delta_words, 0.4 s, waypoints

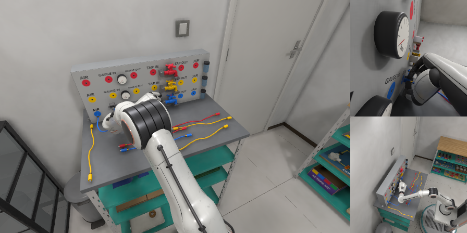R -100 536 795, 41 58 70, 65 -73 23, 0, tips 25 52 154, 26 79 157, 9 64 89, -14 61 80, -31 59 72. Base. Head -23 38. Camera 586, 0 62 78, 100 0 0

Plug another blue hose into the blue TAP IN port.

R left 5 away 11 tipnear 1 ccw 1t503525486i505475483m500500500r500501500l501500500 B500500500
